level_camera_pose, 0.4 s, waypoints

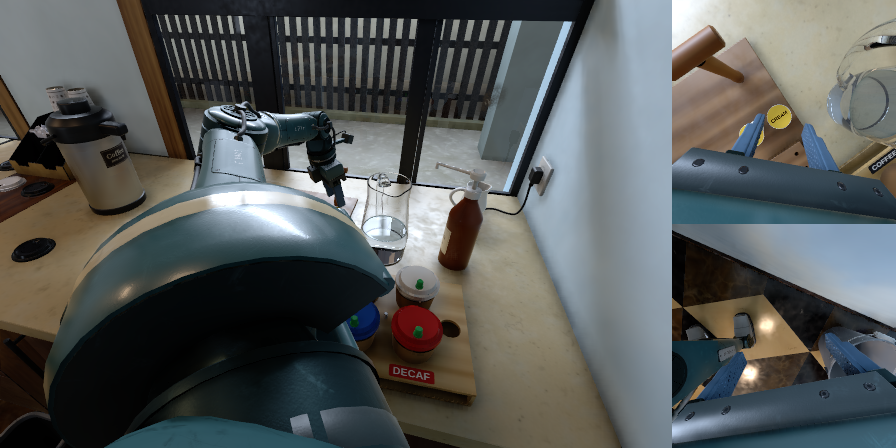R 181 930 -404, 1 100 -1, 36 -1 -93, 110. L -2 450 731, 23 97 11, 46 -1 -89, 53. Base. Head 70 36. Camera 1418, 0 59 80, 100 0 0
R545733149501600499536499407110 L500612433523597511546499411053 B500500500 E500500

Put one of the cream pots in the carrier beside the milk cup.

L499615435523596513548500413053
